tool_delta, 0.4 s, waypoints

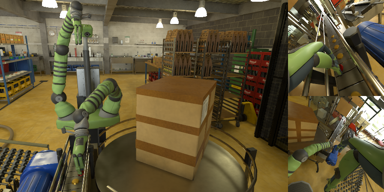R -413 -7 1193, 0 100 0, 23 0 -97, 118, tips 15 -28 141, 23 110 144, 6 110 144. L -280 562 700, 8 99 -7, -22 8 97, 10, tips 16 -22 147, 16 -58 143, 7 -36 68. Camera 580, 1 27 96, 100 -2 0

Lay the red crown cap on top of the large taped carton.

R500500500 L500499497500500500490t499490500i501510496m500500498
